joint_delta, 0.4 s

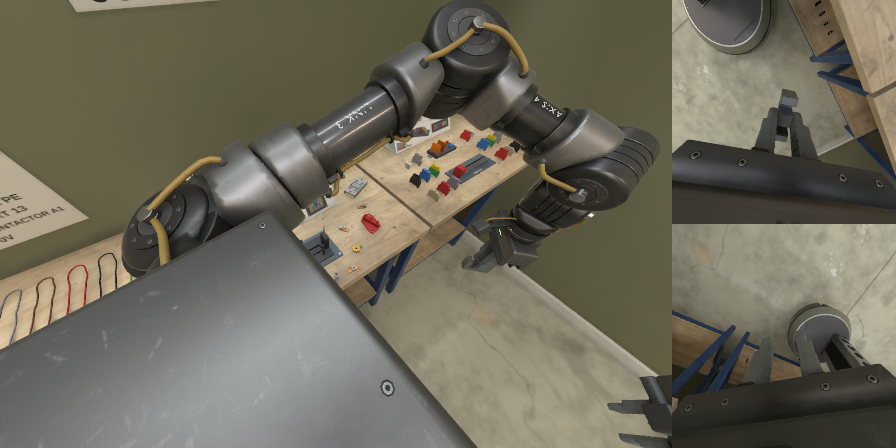R joints 106 38 -118 118 -68 3 -139, 456 -270 152, 0 0 -100, -81 -59 0, 30. L joints 108 0 -116 87 -69 21 125, 521 45 192, -4 5 -100, 77 64 1, 18. Torso joints 824. Base. Head 51 51. Camera 92 59 654, 40 48 -78, 78 -63 0

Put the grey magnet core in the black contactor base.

R497497499488501504492500 L497497495486501506489494 B450500500 E500500
